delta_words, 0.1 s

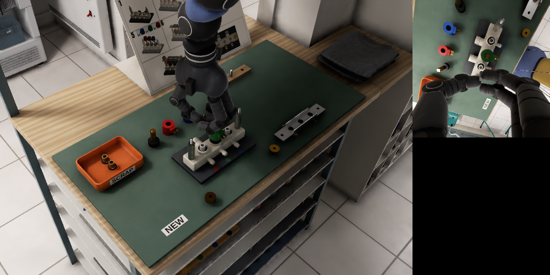R 14 644 663, 5 100 3, 87 -3 -49, 0, tips 0 -12 158, 15 11 161, -15 7 159. Base. Camera 785, 3 72 69, 100 -4 0

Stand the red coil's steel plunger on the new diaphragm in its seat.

R down 8 near 4 tipaway 0 open 1t500501499i500497498m500500500 B500500500
